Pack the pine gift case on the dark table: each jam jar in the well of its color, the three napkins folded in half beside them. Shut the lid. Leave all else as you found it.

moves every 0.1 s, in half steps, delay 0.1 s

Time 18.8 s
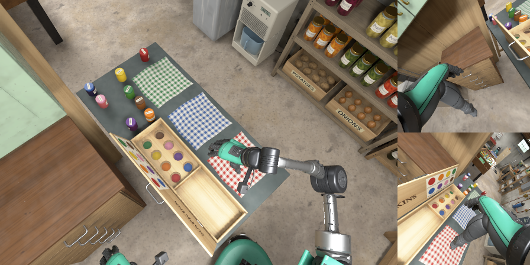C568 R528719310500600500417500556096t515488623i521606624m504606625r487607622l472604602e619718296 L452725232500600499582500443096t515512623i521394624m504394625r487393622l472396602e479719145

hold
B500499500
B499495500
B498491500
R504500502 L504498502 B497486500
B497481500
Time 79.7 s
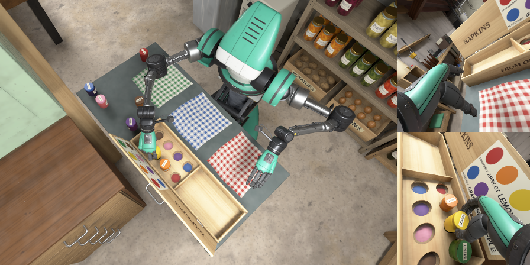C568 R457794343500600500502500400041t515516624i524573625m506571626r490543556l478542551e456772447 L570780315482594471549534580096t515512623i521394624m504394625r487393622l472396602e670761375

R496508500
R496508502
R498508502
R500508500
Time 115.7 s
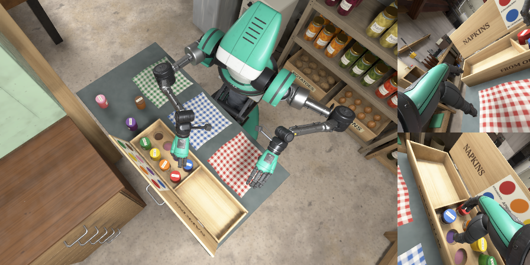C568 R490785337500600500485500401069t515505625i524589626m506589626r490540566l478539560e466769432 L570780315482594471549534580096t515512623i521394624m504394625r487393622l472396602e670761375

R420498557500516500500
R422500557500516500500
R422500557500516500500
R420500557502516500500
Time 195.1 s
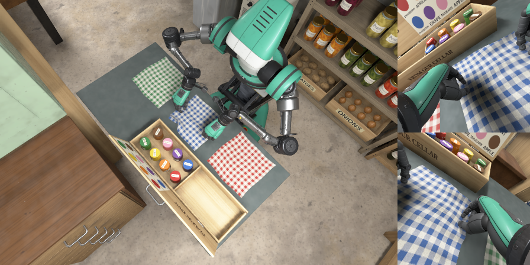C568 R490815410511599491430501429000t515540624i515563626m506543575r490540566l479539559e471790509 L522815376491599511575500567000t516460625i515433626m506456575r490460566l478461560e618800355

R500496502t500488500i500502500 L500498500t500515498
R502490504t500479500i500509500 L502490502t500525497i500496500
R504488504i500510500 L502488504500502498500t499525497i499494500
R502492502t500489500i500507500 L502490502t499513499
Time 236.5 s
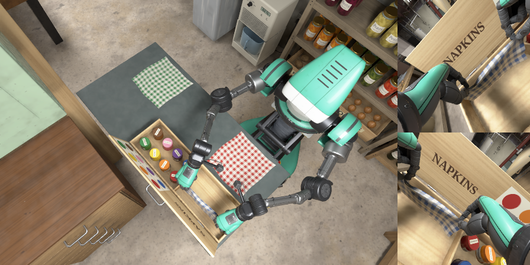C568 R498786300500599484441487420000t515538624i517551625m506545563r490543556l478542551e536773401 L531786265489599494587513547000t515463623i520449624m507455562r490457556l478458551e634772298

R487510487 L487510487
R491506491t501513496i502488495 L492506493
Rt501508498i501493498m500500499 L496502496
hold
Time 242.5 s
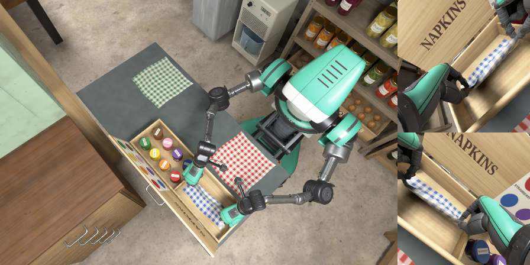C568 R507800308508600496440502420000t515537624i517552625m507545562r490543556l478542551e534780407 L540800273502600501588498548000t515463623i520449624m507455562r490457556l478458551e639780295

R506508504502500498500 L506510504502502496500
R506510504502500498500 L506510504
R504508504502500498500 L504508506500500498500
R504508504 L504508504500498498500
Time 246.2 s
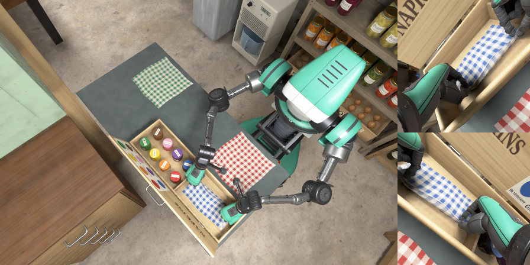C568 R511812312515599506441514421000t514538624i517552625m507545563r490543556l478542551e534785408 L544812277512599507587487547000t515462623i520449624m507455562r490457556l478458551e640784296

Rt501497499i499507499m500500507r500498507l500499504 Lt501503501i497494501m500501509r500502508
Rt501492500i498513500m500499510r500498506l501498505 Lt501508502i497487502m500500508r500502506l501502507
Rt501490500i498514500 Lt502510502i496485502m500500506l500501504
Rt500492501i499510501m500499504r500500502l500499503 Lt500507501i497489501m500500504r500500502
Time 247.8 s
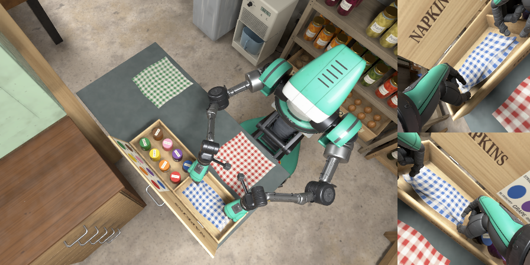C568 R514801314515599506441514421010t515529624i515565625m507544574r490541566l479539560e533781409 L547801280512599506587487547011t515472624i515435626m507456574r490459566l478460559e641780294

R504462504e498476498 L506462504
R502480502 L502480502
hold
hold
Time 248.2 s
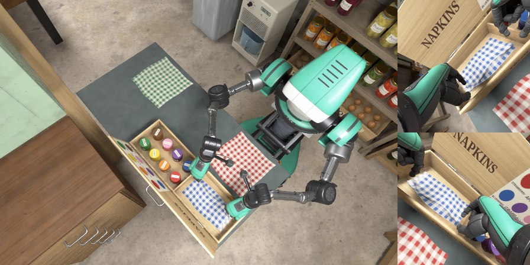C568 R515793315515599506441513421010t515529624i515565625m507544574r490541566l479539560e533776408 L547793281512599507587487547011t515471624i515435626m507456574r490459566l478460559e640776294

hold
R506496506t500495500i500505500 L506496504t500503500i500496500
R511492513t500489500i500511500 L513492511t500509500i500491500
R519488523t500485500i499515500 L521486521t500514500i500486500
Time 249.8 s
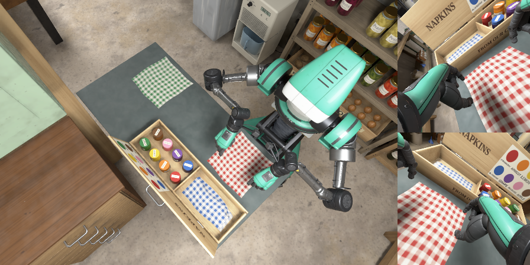C568 R544797349510599493431502428033t515513624i515580625m507544575r490541566l479539560e528787441 L576796313495599510579498561034t515487625i515420626m507456574r490459566l478460559e665788288

R521556523 L521556523502496502500
R507554511500502500500 L507554511502498500500
R502544502 L502544502
R500530500 L500528500
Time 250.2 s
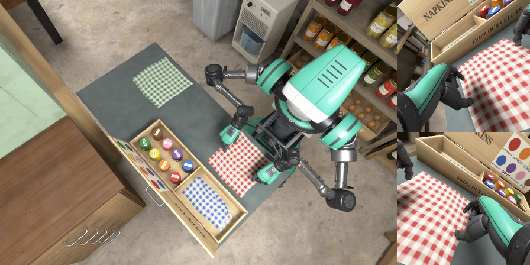C568 R549807355510599490428500430033t515513624i515580625m507544575r490541566l479539560e530791450 L581807320491599511576500565034t515487625i515420626m507456574r490459566l478460559e671794289

R500518500 L502518500
R500508500
L500502500
hold
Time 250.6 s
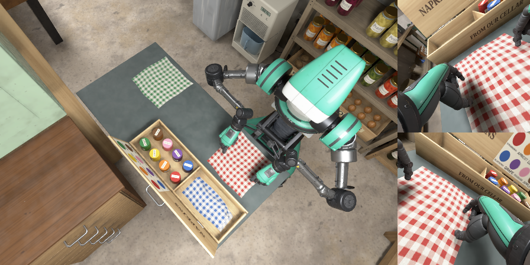C568 R549812355509599490428500430033t515513624i515580625m507544575r490541566l479539560e530793451 L582811320491599511576500565034t515487625i515420626m507456574r490459566l478460559e673795289

hold
R500502502 L500502500
R500506502 L500506500
R502510504 L500510500
R502512504500500498500 L500510500
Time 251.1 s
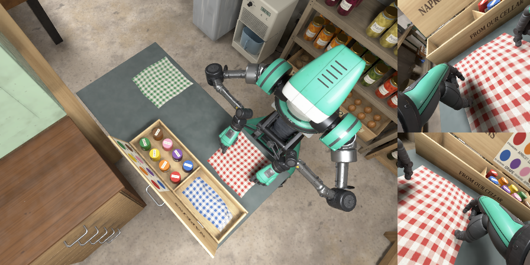C568 R549813355509599490428500430033t515513624i515580625m507544575r490541566l479539560e530793452 L581812320491599511576500565034t515487625i515420626m507456574r490459566l478460559e673796290

R500510502 L500510500
R500506502 L498508500
hold
L500500500
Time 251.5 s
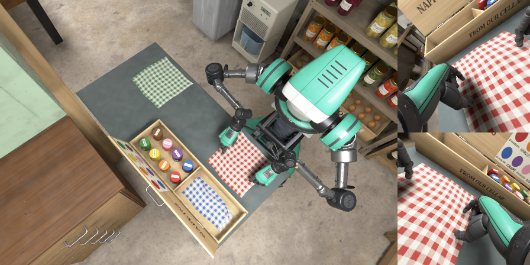C568 R549815356510599490428501430033t515513624i515580625m507544575r490541566l479539560e531793453 L581814319491599511576500565034t515487625i515420626m507456574r490459566l478460559e674797290

R500500500
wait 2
R500502500 L500502500
R500504500 L500504500
R502506500 L500506500
R502506500
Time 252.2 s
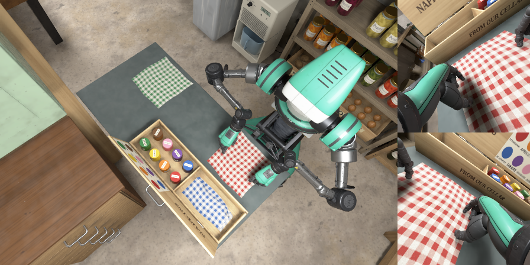C568 R549815356510599490428501430033t515513624i515580625m507544575r490541566l479539560e531794453 L581815319491599511576500565034t515487625i515420626m507456574r490459566l478460559e674797290

R500506500 L502504500
R500506500 L500506500
hold
hold
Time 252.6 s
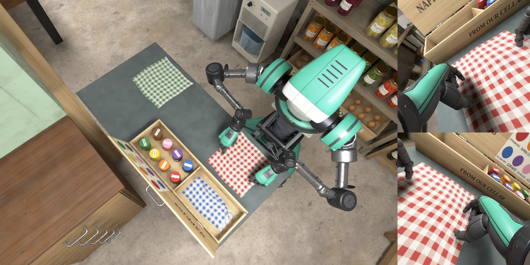C568 R549815356510599490428501430033t515514624i515580625m507544575r490541566l479539560e531794454 L581815319491599511576500565034t515487624i515420626m507456574r490459566l478460559e674797290

hold
Rt500505500i499495500 Lt500494500i500505500
Ri500495500
hold
Ri500495500 Lt500499500i500505500
Ri500495500 L500506500i500506500
Rt500501500i500495500
Ri500495500 Li500507500
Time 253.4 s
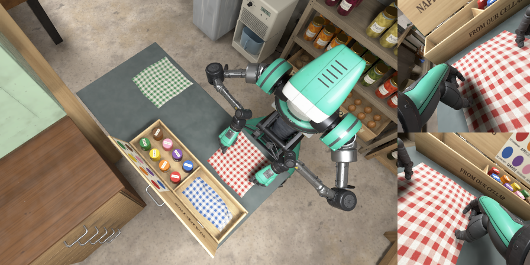C568 R550815356510599490428501430031t515514624i515578626m507544575r490541566l479539560e531794453 L581815319491599511576500565032t515486625i515422626m507456574r490459566l478460559e674797290

Ri500494500 Lt500496500i500505499
Lt501491499i501510498m500500499r500500499l500500499
Rt500501500i500494500 Lt501486498i502514497m500500497r500500497l501500497
Rt501504500i501495499m500500499
Rt501509499i501490498m500500497r500500498l500500498 Lt501487499i501507499m500500497r500500497
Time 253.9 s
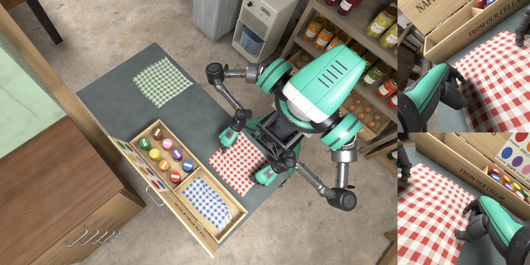C568 R549815356510599490428500430031t514514624i514577626m507544575r490541566l479539560e531794454 L582815320491599511576500565023t515483624i516434624m507456572r490459564l479460557e674797290

Rt501513498i501486497r500500497l501500497 Lt501489499i500504500m500500497r500500497l500500498
Ri501490498m500500497 Lt501490499i500504500m500500497l500500498
Rt501511499i501494499m500500497r500500497l501501497 Lt501489498i500504499m500500497r500500497l500500498
Rt501509499i501496500m500500497r500500497 Lt500489498i500504499m500500497r500500497l500499498
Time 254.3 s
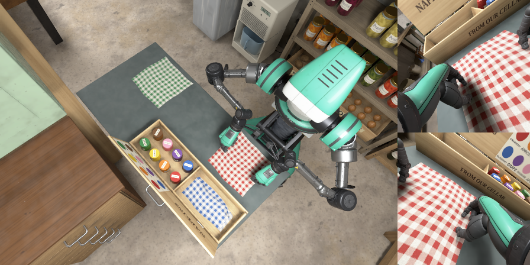C568 R550816356510599490428501430018t515521623i516565623m507544571r490540563l479539557e531794454 L582815320491599511576499565016t516478624i516439624m507456569r490460561l479460555e674797290

Rt500509499i500496500m500500497l500500498 Li500504499m500500497l500499498
Rt500509499i500496500m500500497r500500497l500500498 Lt500493499m500500497r500499497l500499498
Rt500507499i500496499m500500497l500500498 Li500503500m500500497l500499498
R498500500t500508499i500496499m500500497r500501497l500501498 L500500500t500495500i500503500m500499498
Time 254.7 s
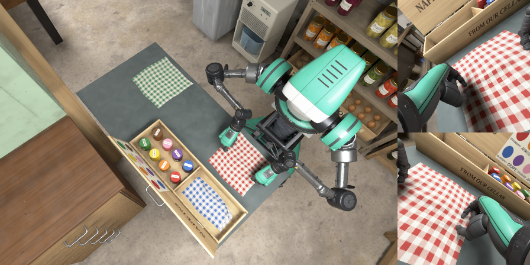C568 R550816356511599491428501430010t516527623i516560623m507544567r490540560l479540554e531794454 L581815320491599511576500565005t516469623i517443623m507456565r491459558l479459552e674797290

Rt500507499i500496499m500500497l500501498 Lr499499499l500499499
Rt500506499r500501498l500501498 Lt500495499i500504499
R502500500t500504500i500497500m500501498r500501498 Lt500495499i501505499r499499499
Rt500503500i500497500l500501499 Lr500498499
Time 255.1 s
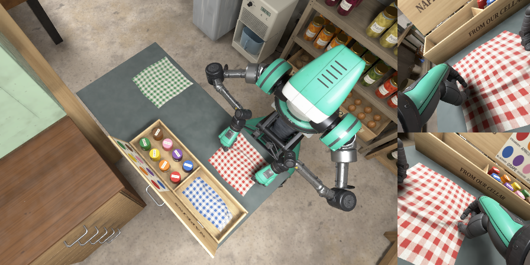C568 R549816356510599490428501430001t516534622i516556623m507544564r490541557l478541552e531794454 L581815320491599511576500565000t516465622i517445623m507455563r490458556l478458551e674797290

Rt500503500i500497500r499501499
Rt501509497i502491497r499501500 Lt500490497i501509497r500499500
Rt499499502i499503503m499499512r500498510l501497509 Lt501487496i502511496
Li502511496
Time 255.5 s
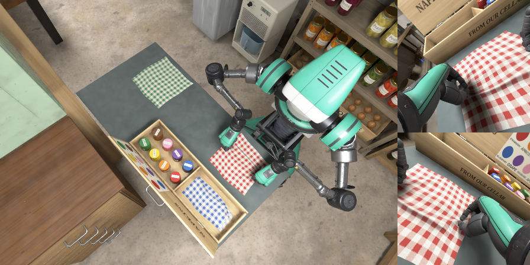C568 R550816356510599490428501430000t516538622i517552622m507544563r490542556l478542551e531794454 L581815320491599511576500565000t516463622i517448623m507455563r490457556l478458551e674797290

Ri499505502l501498507 Lt501487495i502512495
Rt500509497i501493497m500501500r500501500l500501500 Lt500486495
Rt502517494i503484493m500500497r500500497l500500497 Li502513495
Rt502519493i503483493l501500497
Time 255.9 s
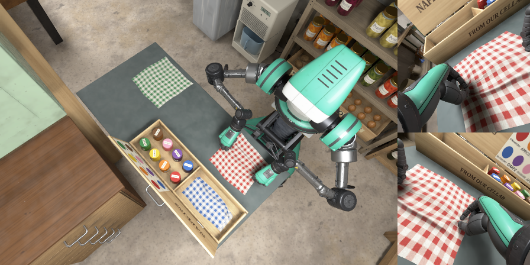C568 R550816356510599490428501430000t515538623i517553624m506544573r490540565l479539559e531794454 L581815320491599511576500565000t516463622i517448623m507455563r490457556l478458551e674797290

Rm500500497r500500497l501500497 Lt501485495
Rm500500497r500500497 Li502513494
Rm500500497l500500498
Rm500500497r500500497l500500498 Lt500484494i501514494
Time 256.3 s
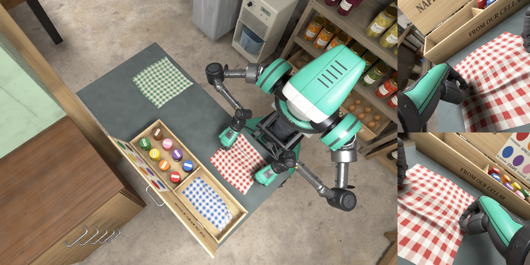C568 R550816356510599490428501430000t515542622i517551624m506544570r490540561l479539555e531794454 L581815320491599511576500565000t517463623i518449623m507455563r490457556l478458551e674797290

Rm500500497l500500498
Rm500500497r500501497l500501498
Rm500500497l500501498 Li503514494
Rm500500497 Lt501483494
Rm500501498r499501499l500501499
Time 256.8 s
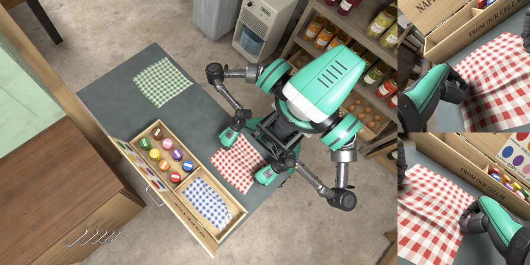C568 R550816356510599490428501430000t515542622i517551624m506544566r490540558l479540553e531794454 L581815320491599511576500565000t516463623i517449624m507455563r490457556l478458551e674797290

Rm500501498l500501499 Li498514493
hold
Rr500501499 Li497510495
R500500500
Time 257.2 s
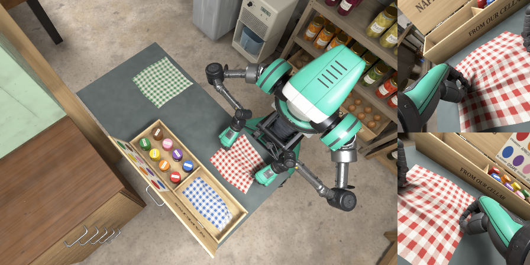C568 R550816356510599490428501430000t515542622i517551624m506545563r490541557l478541551e531794454 L581815320491599511576500565000t513456621i523453623m507455563r490457556l478458551e675797290

Rr500502499
Li497510495
Lt504490496
hold
hold
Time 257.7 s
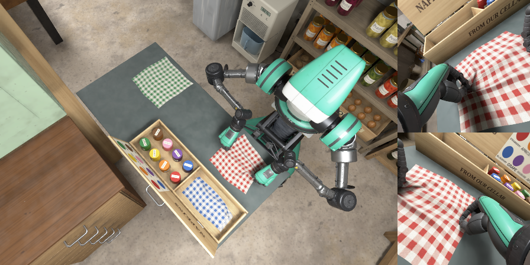C568 R550816356510599490428501430000t515542622i517551624m506545563r490543556l478541551e531794454 L581815320491599511576500565000t513454620i523455622m507455563r490457556l478458551e675797290

Lt504492497
hold
Rt502512495i502488495 L500498500
R500496500t501499499i500502499m500500502r500499502l500500502 L500496500t503508505i494492504m499501511r500503510l501503509
Rt500481502i498520502m500499507r500498506l500499503 L500496500t503507505i494493504
Rt501472502i498529502m500499510l501498507 Lt503505504i494496502
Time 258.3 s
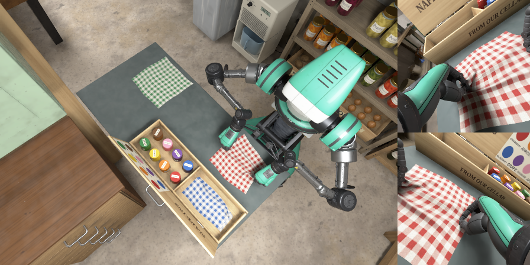C568 R550816356510599490428501430000t514541622i517551624m506545563r490543556l478541551e531794453 L581815319491599511576500565000t512453620i523455623m507456565r490458558l478459552e674797290

R502498500l500499504 Lt505500503i498501500
Rm500500505r500500502 Lt506498502
Rt500495500i500505500r500500502l500500502 Lt507497501
Lt508494498i501508497r500500499l500500499
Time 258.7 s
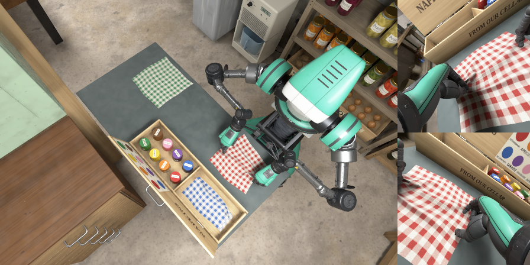C568 R550815356510599490428501430031t515515625i515579626m506544573r490541562l478540557e531794453 L581815319491599511576500565000t508455624i517452625m506456574r490460566l479461560e674797290

Rm500500501r500500502 Lt508486495i502515493m500501497r500500497l500500497
Rr500500502l501500501 Lt509481492i504521490m500500497l501500497
Lm500500497r500500497
Lm500500497r500500497l501499497
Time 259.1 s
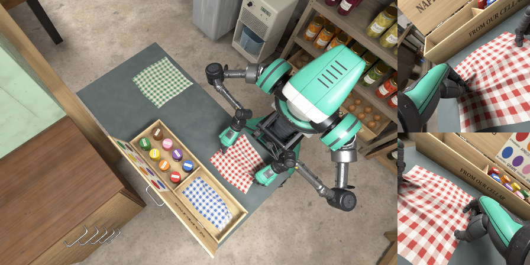C568 R550815356510599490428501430034t515513625i515580626m506544574r490541564l478540559e531794453 L581815319491599511576500565000t508452623i519455623m506456572r490460564l479461558e674797290

Rr500499501l500499501 Lm500500497
Li503515492r500500497
Lm501500497r500499497l500500498
Ll500500498
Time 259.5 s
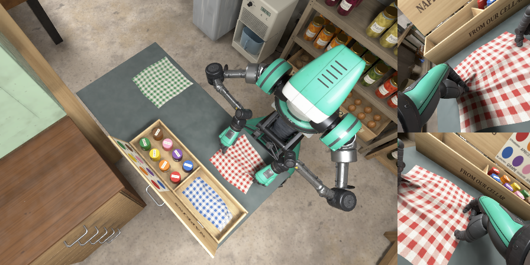C568 R550815356510599490428501430034t515513625i515580626m506544574r490540566l479539560e531794453 L581815319491599511576500565000t507451622i518458623m506455570r490460561l479460555e674797290

Lm500500497r500499497l500500498
Lm500500497l500499498
Lm500500497r500499498
Lm500500497
Lm500500497r500499499l500499499
Lr499499499
Lr499499499
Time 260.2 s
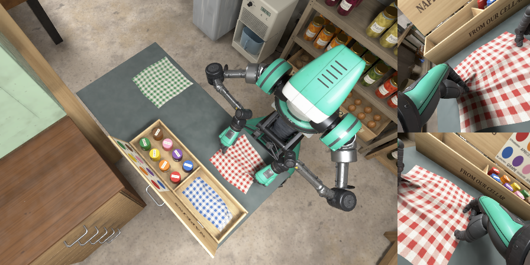C568 R550815356510599490428501430034t515513625i515580626m506544574r490540566l478539560e531794453 L581815319491599511576500565000t508451622i519459622m506454565r490458556l478459551e674797290

Lm500501498
Lr500499500
hold
Lm500501498
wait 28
R500496500 L500492500t509485494i502512493
R500490500 L502484500t509492497i501505497m500501501r500501502l500501501
R500486500 L502474502t508505501i499491502m500503505r500502506l501502505
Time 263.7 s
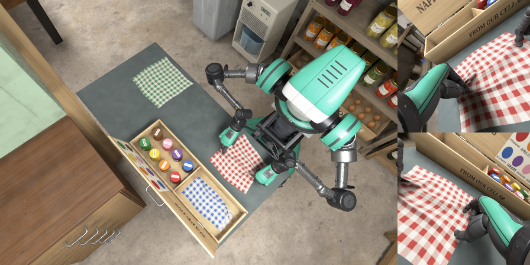C568 R550815356510599491428501430034t515513625i515580626m506544574r490540566l478539560e531794453 L581814319491599511576500565000t508450622i519460621m506454564r490457556l478458551e674797290

R500486500 L506468504500500498500t507514502i497482504m500502509r500501506l501503506
R500484502 L513468509505500490500t507514503m500501505r500501504l501501507
R500484502 L523474514511500483500i498484505m500500503r500500502
R502488500 L529486518516502477500t506511503m500500503r500500502
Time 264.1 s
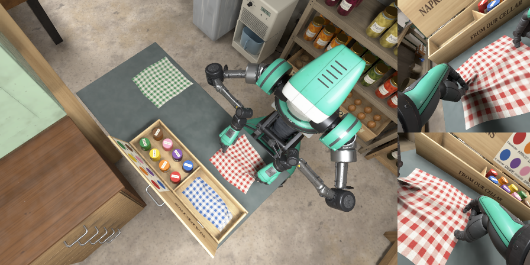C568 R550812356510599490428501430034t515513625i515580626m506544574r490540566l478539560e531793452 L583809320494599512576497565000t508455621i518454622m506457571r490459562l479461557e672795289

R502492500 L533496520516502473500i500495501m500500502r500500502l500500501e488480495
L533502520516502473500i500498500m500500502r500500502e493470491
R500498500 L533502520516500473500t501500500i499499500m500500501e497468492
R500500500 L533506518516500473500r500501501e499472492
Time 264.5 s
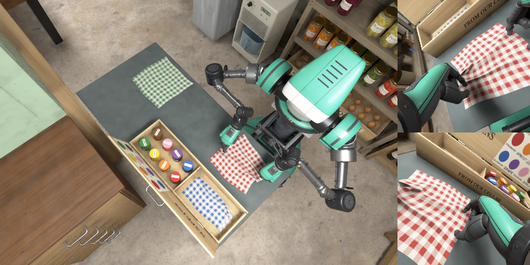C568 R550810356510599490428501430034t515513625i515580626m506544574r490540566l478539560e530792452 L591807326514596525574473562001t514465624i517441625m506457573r490459564l478461559e669790288

L529510516514500477500i499500500m500500501r500501501e504474494
L521522511509500485500e512480495
L512526505r500500501e518482495
L506522500502500498500r500500501e516486495
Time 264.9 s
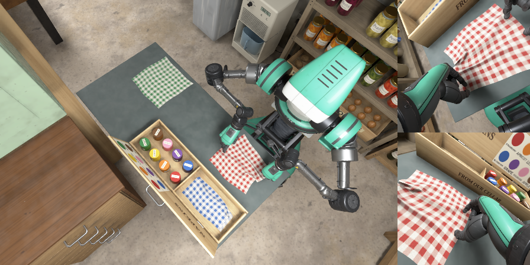C568 R550810356510599490428501430034t515513625i515580626m506544574r490540566l478539560e530792452 L597810329527591532569458559001t515465624i516441626m506457574r490460565l478461559e670785287

L502512498e512488497
L500506498
hold
hold
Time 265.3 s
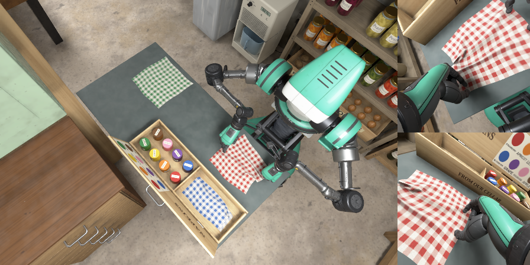C568 R550810356510599490428501430034t515513625i515580626m506544574r490540566l478539560e530792451 L597813328527590533569458559001t515465624i516441626m506457574r490460566l478461559e673783286

hold
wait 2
L502500502
L500502502
L500502500
